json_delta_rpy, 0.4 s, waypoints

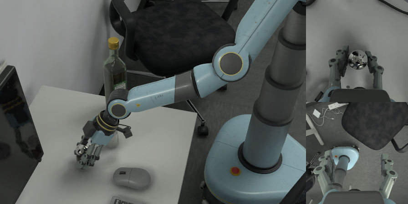R 516 -242 959, 0 0 -100, 0 -100 0, 104. L 464 683 786, 40 40 -82, 71 -71 1, 41. Camera -50 1356 1870, 27 -65 -71, -91 -41 2

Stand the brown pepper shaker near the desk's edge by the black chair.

{"right": {"position": {"x": 0.2, "y": 0.4, "z": -0.1}}, "left": {"position": {"x": -4.1, "y": -2.0, "z": 14.4}, "rotation": {"roll": 0.0, "pitch": 0.0, "yaw": 0.1}, "grip": 0.37}}
